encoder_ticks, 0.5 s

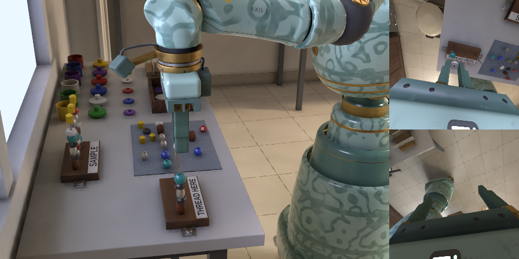R joints 2 120 20 136 -88 90 -157, 334 -306 277, 0 0 -100, 0 -100 0, 110. L joints 68 58 -32 51 104 -129 34, 508 610 147, 0 -1 -100, 12 -99 1, 19. Torso joints 282. Camera 501 1329 520, -2 -90 -44, -100 2 -1
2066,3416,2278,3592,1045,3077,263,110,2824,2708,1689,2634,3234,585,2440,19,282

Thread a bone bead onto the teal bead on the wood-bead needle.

2066,3417,2278,3592,1046,3077,263,110,2822,2704,1691,2621,3209,606,2417,0,282
